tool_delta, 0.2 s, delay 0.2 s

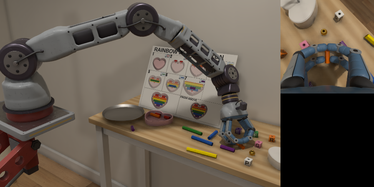R 339 524 915, 13 84 -53, -97 0 -24, 0, tips 18 -7 131, 18 6 132, -18 14 131, -18 -14 131. Base. Camera 535, -1 33 94, 100 3 0

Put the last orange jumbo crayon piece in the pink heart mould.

R507500489500500500501t500500499i500496497m500496498r500504498 B500500500
